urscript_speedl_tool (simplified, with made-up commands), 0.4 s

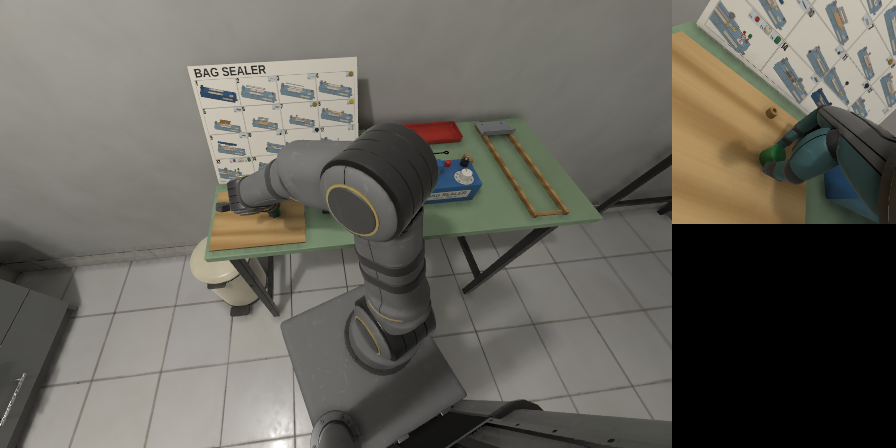R -160 566 415, 0 100 0, 15 0 99, 10, tips 13 22 105, 13 53 106, 5 37 62. Base. Head -25 57. Camera 1374, 0 84 54, 100 0 0

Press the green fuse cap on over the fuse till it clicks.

speedl(in_tool([-0.007, 0.004, -0.041, 0.00, 0.00, -0.04]), a=5)
rq_move(255)
set_thumb([0.003, 0.027, -0.010])
set_index([0.005, -0.025, -0.011])
set_middle([0.000, -0.001, -0.010])
set_base([0.000, 0.000, 0.000])
set_head([0.00, 0.00])
